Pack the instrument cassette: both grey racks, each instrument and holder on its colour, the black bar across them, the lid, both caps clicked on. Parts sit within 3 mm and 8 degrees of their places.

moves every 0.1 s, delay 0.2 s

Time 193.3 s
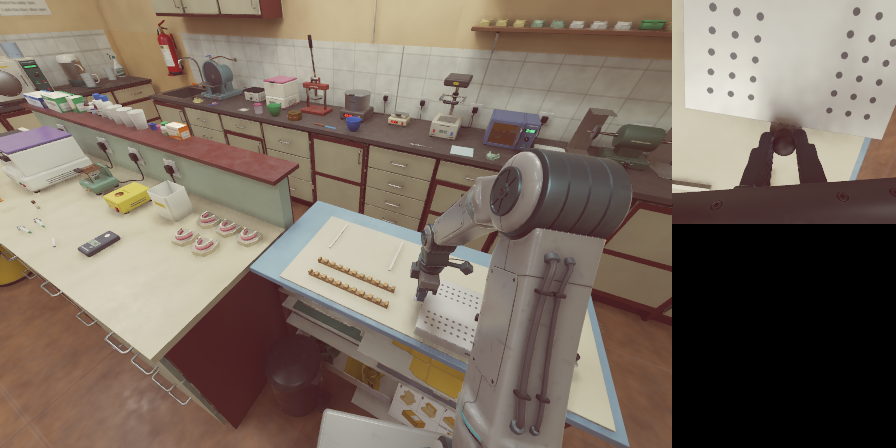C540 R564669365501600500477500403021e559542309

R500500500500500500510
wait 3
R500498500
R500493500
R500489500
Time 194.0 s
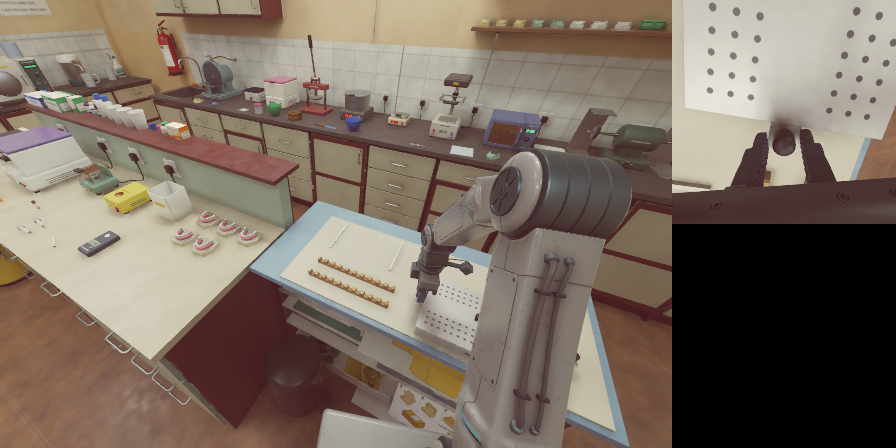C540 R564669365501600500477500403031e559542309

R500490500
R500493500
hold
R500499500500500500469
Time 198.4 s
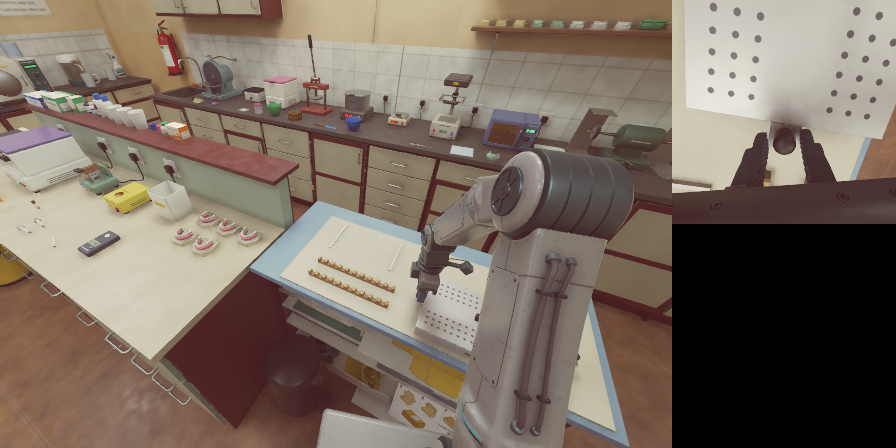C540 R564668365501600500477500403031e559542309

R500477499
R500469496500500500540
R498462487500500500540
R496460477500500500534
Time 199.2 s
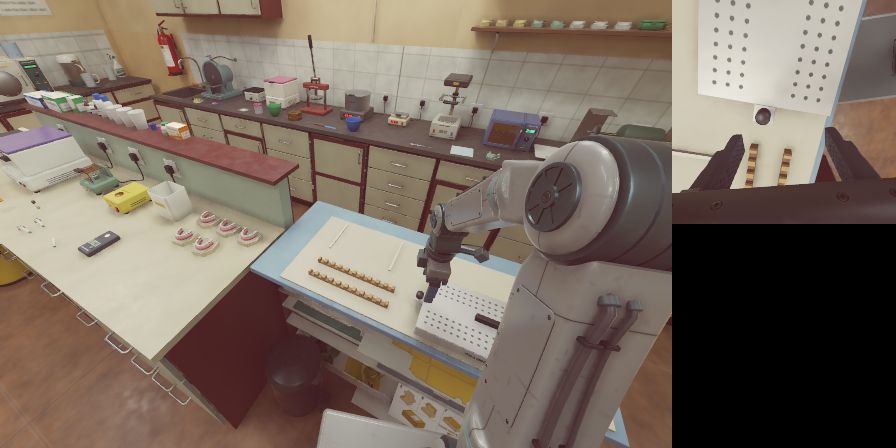C540 R562645354501600501477501403080e553530287

R498494488
R499498496
hold
hold
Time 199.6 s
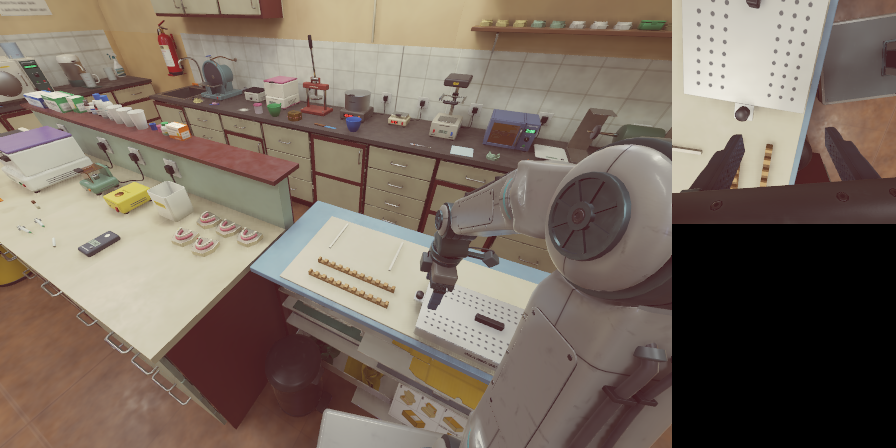C540 R561641348501600500477500403080e551528280

hold
hold
hold
hold
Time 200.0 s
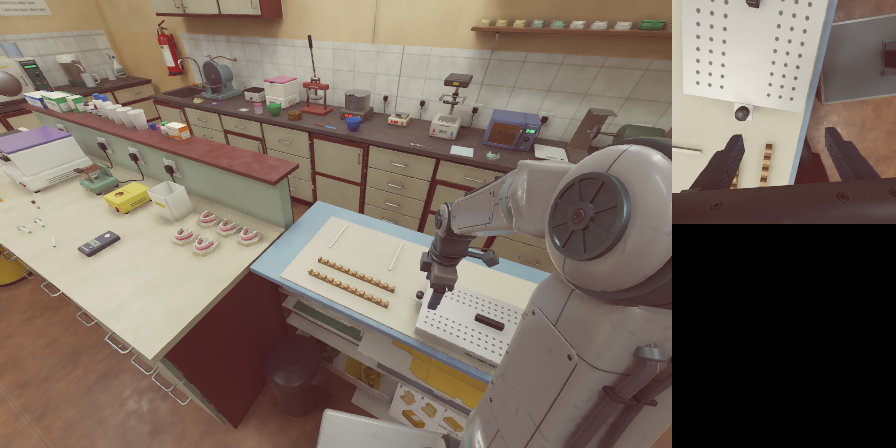C540 R561641348501600500477500403080e551528280

hold
hold
hold
hold
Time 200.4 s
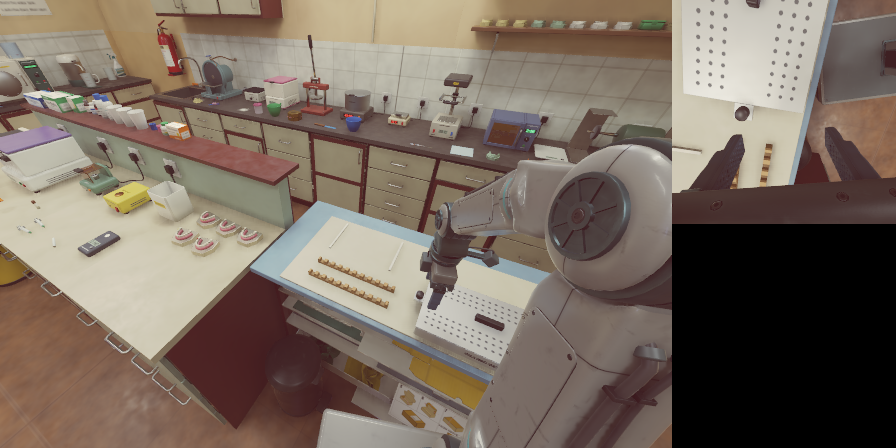C540 R561641348501600500477500403080e551528280

done
